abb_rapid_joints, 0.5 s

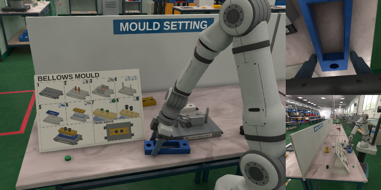R joints 39 16 137 48 22 -98, 407 -198 18, 33 10 -94, -27 96 0, 73. Torso joints 436. Base. Camera 279 595 622, 19 -88 -43, -97 -22 2
MoveAbsJ [38.7,16.2,136.6,47.5,22.2,-98.3], vmax, fine, tool0;
g_MoveTo 73.0;
Set_torso [436.2];
Set_base [0.0,0.0,0.0];

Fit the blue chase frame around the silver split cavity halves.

MoveAbsJ [44.9,13.6,140.0,41.2,23.4,-98.6], vmax, fine, tool0;
Set_base [-0.2,0.0,0.0];
